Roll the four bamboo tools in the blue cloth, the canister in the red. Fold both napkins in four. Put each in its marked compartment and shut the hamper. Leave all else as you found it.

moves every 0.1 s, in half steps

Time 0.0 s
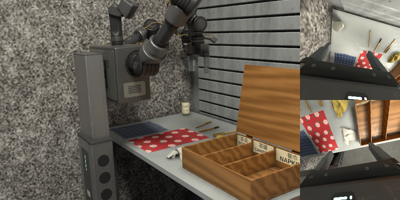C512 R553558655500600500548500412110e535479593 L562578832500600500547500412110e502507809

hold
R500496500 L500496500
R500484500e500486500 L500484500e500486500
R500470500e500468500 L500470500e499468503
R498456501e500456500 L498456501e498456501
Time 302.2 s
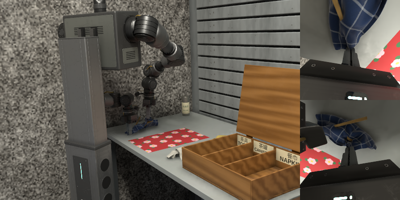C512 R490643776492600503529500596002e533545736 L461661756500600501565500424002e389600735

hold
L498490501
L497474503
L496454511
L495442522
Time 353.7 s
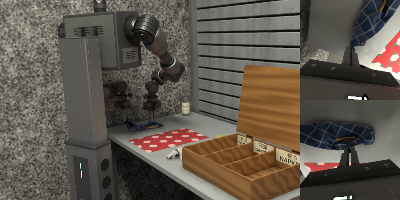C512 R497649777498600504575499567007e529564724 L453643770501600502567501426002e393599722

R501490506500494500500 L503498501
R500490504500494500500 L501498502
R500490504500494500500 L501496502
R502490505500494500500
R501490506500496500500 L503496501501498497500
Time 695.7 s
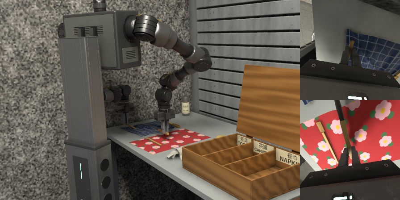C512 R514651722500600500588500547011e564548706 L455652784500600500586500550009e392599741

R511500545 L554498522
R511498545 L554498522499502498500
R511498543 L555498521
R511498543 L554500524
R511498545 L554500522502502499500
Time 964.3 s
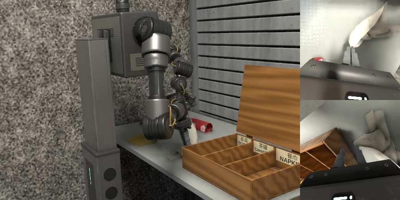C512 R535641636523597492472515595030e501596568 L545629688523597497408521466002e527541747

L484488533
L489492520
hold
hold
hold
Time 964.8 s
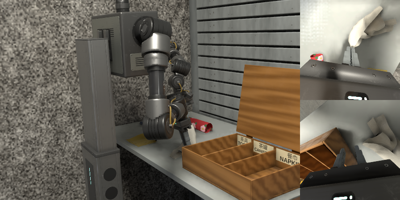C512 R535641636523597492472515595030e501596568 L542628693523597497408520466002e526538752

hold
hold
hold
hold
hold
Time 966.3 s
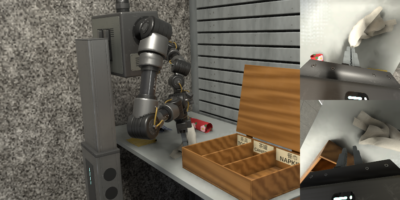C512 R533642639514599507511491599019e486595570 L542628692523597497408520466002e526538752

R495500509513528505500
R495500509513526505500
R498500510516526506500
R497500508516528506500
R498500510515528504500
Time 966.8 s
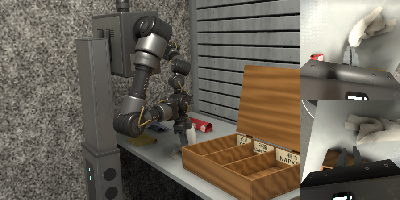C512 R532642641511598516533481592019e473594576 L542628692523597497408520466002e526538752

R500500511512528501500
R501502513508528499500e554502443
R507504515506524495500e642504391
R505506515506522495500e707496390 L504500498
R501508513505522496500e734484426
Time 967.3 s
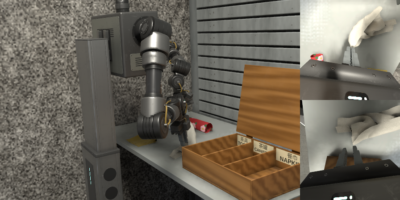C512 R533642645518596521555472579019e496593561 L542628692523597497408521466002e526538752

R498510510502524495500e724474477
R495510509502526495500e689472521
R496512511502530495500e645476545
R496514511502530495500
R500512509501530493500
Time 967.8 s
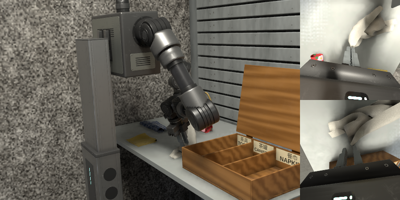C512 R534645648530594517571466562019e543587566 L542628693523597497408521466002e526538752

R502510510503530492500
R501510513504530494500
R503510512501530493500
R506514513501530493500
R510524509501526493500
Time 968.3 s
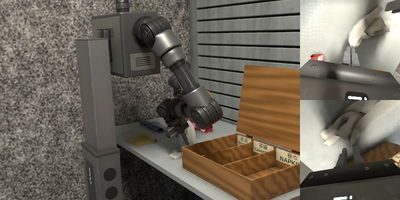C512 R534647651539592510582460542019e548589578 L542628693523597497408520466002e526538752

R516532506501524493500
R517532503502518495500
R513526501503514497500
R507514501
hold
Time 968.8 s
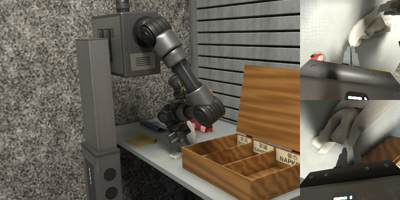C512 R538654652544590506585456528019e552588585 L542628693523597497408520466002e526538752

hold
hold
hold
R502508499
R502514499
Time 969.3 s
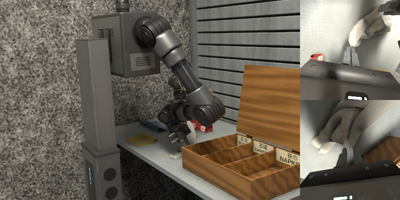C512 R538655652544590506585456528019e552588585 L542628693523597497408521466002e526538752

R504516500
R507516501
R507514501
R507512501
hold
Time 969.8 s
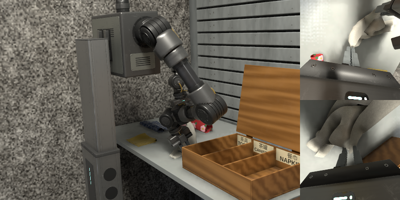C512 R540659652544590506585456528019e555587588 L542628693523597497408521466002e526538752

hold
hold
R500502500500500500481
hold
R500502500
R500502500
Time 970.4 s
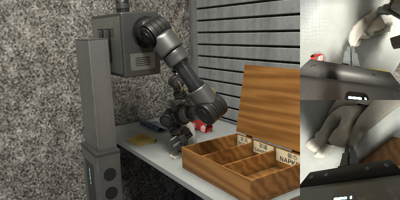C512 R540659652544590506585456528002e555587588 L542628693523597497408521466002e526538752

hold
hold
R500500500
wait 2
R505490502503500501500 L500494504
R508478503508498503500 L500488509501498497500
R511466504513496505500 L499482513
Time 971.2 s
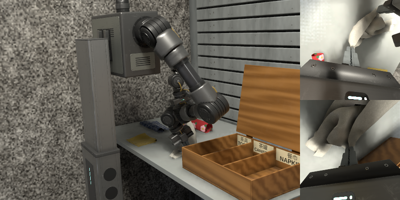C512 R541657652543590508586457528001e557586587 L542627693524597497409521465002e526538752

R516458506518494505500 L499480518502496495500
R519452509518490505500 L500478520502496495500e503476512
R522448510516488506500 L499480522502496495500e506468508
R521450508514488507500 L501480522501496497500e507464510
R523450507514488507500 L498480521501496497500e505468511
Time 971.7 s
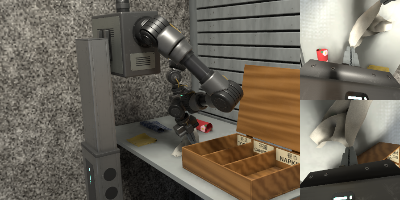C512 R546644655536589527586457529001e570574584 L542621699528596499411525462002e527531755

R524448509514486507500e567424503 L498480521501498497500e501472513
R526448508512486508500e565418504 L499480522502498495500
R527448512511488506500e550430500 L499482522
R524450515509488505500e534448498 L498482525501496497500
R525450517505490502500 L497480523501496497500
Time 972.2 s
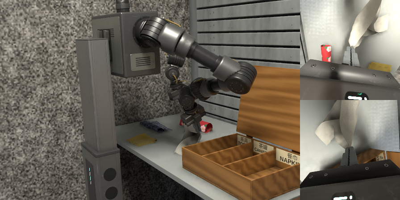C512 R552631657528588538584458534001e584556584 L542616704530595501412528461002e527525759

R526450519503492501500 L499480522502498495500
R525454522498494501500 L500482524502498495500e498478514
R526456524 L498484525e498472514
R528454525496498500500 L498482525501498497500e499466513
R528456525493498499500 L497482523501498497500e498468510
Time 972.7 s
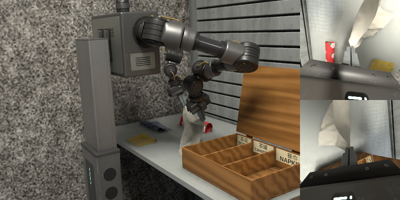C512 R559617664525588540583459538001e594539601 L542611711534594503414532459002e526519763

R525458522 L498484521501498497500e495474509
R522464521495500498500 L499486518501498497500
R515474515 L499488513501498497500
R512480512497498499500 L500492509
L500496504
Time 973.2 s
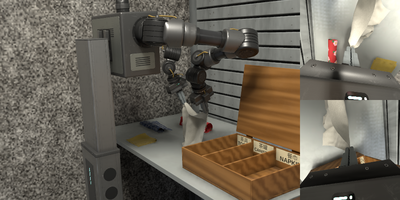C512 R564610668526589537582460540001e597525613 L541608715535593504416534458002e525514765

R501496502
hold
hold
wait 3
R503492507498500501500 L501492508499500498500
R507482515 L501484517
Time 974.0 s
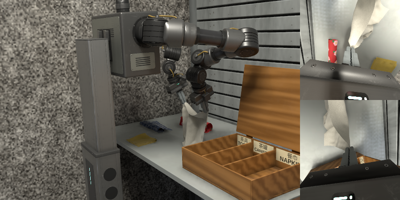C512 R564609668525589537582460541001e597524614 L542608715536593504416534458002e525514766

R510470526497500499500 L502474530498498496500
R510464533496500500500 L503468536498498496500
R511460535496498500500 L505464540
R513460534 L504466538498500496500
R514462531496498502500 L505464535498498496500
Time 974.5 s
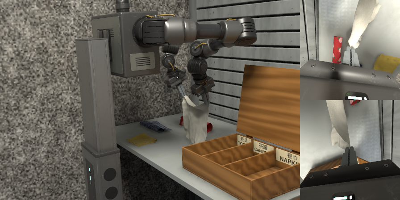C512 R566600676525590535582461542001e597513622 L542600724538592503417536457002e518507776

R514462531 L505464535498498496500
R513464529 L506468532
R510468526497500499500 L505474531499498498500
R506476519 L504478524
R506484513498500501500 L502484514499500498500
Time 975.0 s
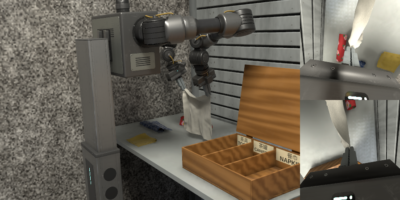C512 R569592683525591532582462544001e596504626 L544592732540592503418537456002e510501785

R503492507 L501492506
hold
hold
hold
hold
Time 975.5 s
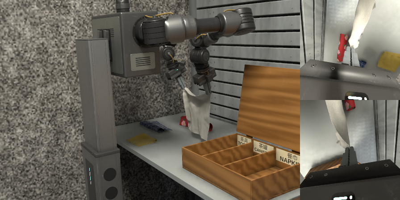C512 R570591684524591532582463544001e596503626 L544591733540591502418537456002e509501786

hold
hold
L500500500
hold
hold
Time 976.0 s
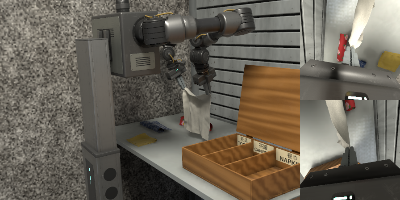C512 R570591684524591532582463544001e596503626 L544591733540591502418537456002e509501786

hold
hold
hold
hold
hold
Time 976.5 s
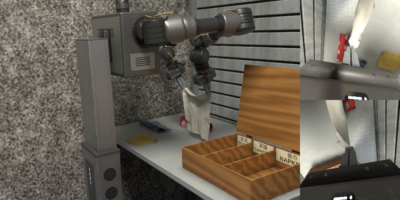C512 R570591684524591532582463544001e596503626 L544591733540591502418537456002e509501786

hold
hold
hold
hold
hold
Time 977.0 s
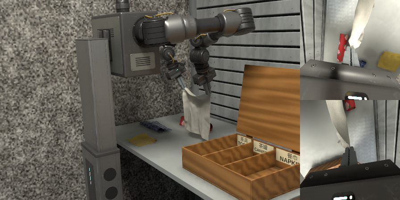C512 R570591684524591532582463544001e596503626 L544591733540591502418537456002e509501786

hold
hold
hold
hold
hold
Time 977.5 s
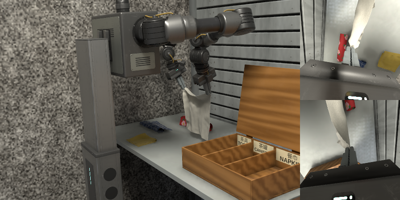C512 R570591684524591532582463544001e596503626 L544591733540591502418537456002e509501786

R501500497 L499500503
R502500495 L498500505
R504500494 L496500506
R502500495
hold
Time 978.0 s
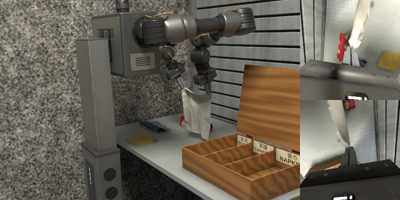C512 R570591683524591532582463544001e597503625 L543591734540591502418537456002e508501787

L498500501
hold
hold
hold
hold
R494500496499500498500 L494502496502500499500
